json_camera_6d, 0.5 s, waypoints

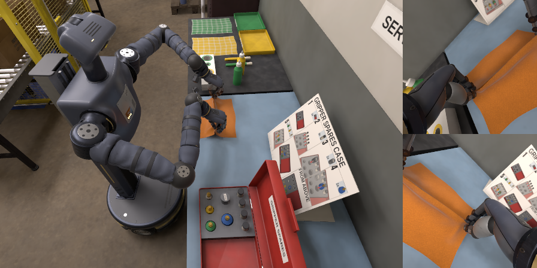R 77 -36 1083, 4 62 78, 99 -13 5, 0, tips 15 36 125, 21 50 126, 4 51 126, -13 47 121, -28 49 110. L 77 -208 1220, 4 63 78, -99 -9 12, 0, tips 15 -34 125, 21 -48 125, 4 -49 125, -12 -47 121, -28 -49 109. Base. Camera 880, -4 -63 -78
{"right": {"position": [0.077, -0.036, 1.083], "rotation": [-0.133, -0.772, 0.621, 0.990, -0.127, 0.054], "gripper": 0.000, "thumb": [0.015, 0.036, 0.125], "index": [0.021, 0.050, 0.126], "middle": [0.004, 0.051, 0.126], "ring": [-0.013, 0.047, 0.121], "little": [-0.028, 0.049, 0.110]}, "left": {"position": [0.077, -0.208, 1.220], "rotation": [-0.144, 0.775, -0.615, -0.989, -0.090, 0.118], "gripper": 0.000, "thumb": [0.015, -0.034, 0.125], "index": [0.021, -0.048, 0.125], "middle": [0.004, -0.049, 0.125], "ring": [-0.012, -0.047, 0.121], "little": [-0.028, -0.049, 0.109]}, "base": [0.000, 0.000, 0.000]}

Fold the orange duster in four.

{"right": {"position": [0.077, -0.052, 1.064], "rotation": [-0.133, -0.772, 0.622, 0.990, -0.126, 0.054], "gripper": 0.000, "thumb": [0.016, 0.050, 0.120], "index": [0.020, 0.042, 0.123], "middle": [0.004, 0.046, 0.124], "ring": [-0.012, 0.048, 0.122], "little": [-0.028, 0.049, 0.110]}, "left": {"position": [0.079, -0.223, 1.200], "rotation": [-0.144, 0.775, -0.615, -0.989, -0.090, 0.118], "gripper": 0.000, "thumb": [0.016, -0.050, 0.120], "index": [0.020, -0.042, 0.122], "middle": [0.004, -0.047, 0.124], "ring": [-0.012, -0.047, 0.121], "little": [-0.028, -0.049, 0.109]}, "base": [0.000, 0.000, 0.000]}
